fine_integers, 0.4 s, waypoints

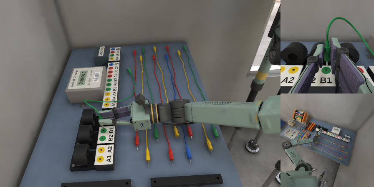R 874 -103 98, 92 -38 -7, -38 -93 1, 12. Base. Camera 924 365 617, -26 -69 -68, -91 41 -6
87353,-10251,9841,20816,-4018,19390,1164,0,0,0

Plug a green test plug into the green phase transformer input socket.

87498,-10083,8906,20709,-4054,19526,0,-7,23,0
